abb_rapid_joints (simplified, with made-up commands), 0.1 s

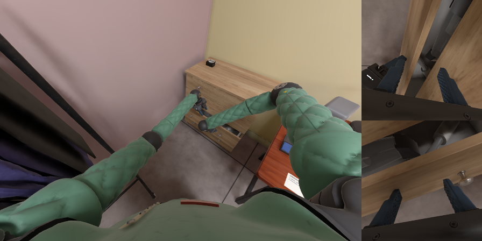R joints 75 36 -131 90 -145 74 -33, 742 -374 359, 37 -58 -73, -85 -52 -2, 73. L joints 45 -12 -44 50 45 -75 -100, 847 -306 470, -4 -45 -89, 67 -67 31, 58. Torso joints 490. Camera 139 -14 1244, 63 -8 -77, -12 -99 0
T_ROB_R: MoveAbsJ [74.9,35.9,-130.8,90.2,-145.1,74.1,-32.8], v10, fine, tool0;
T_ROB_R: g_MoveTo 73.3;
T_ROB_L: MoveAbsJ [45.2,-11.8,-44.4,49.8,45.3,-74.9,-100.1], v10, fine, tool0;
T_ROB_L: g_MoveTo 58.2;
Set_torso [489.8];

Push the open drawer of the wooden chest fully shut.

T_ROB_R: MoveAbsJ [75.2,36.6,-130.6,87.6,-144.9,71.9,-34.5], v200, fine, tool0;
